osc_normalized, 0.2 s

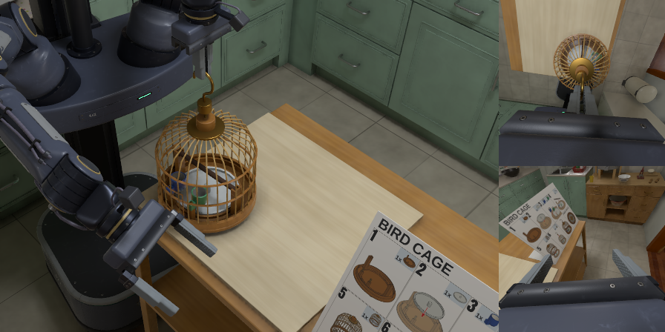R 827 -189 314, 75 43 -50, 50 -87 0, 110. L 468 59 378, 0 0 -100, 24 -97 0, 5. Base. Camera 1328 -454 1115, -57 42 -71, 57 82 3

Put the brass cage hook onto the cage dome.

[0.000, 0.000, 0.000, 0.000, 0.000, 0.000, -1.00, 0.007, -0.003, -0.012, -0.018, -0.002, 0.000, 1.00, 0.000, 0.000, 0.000]
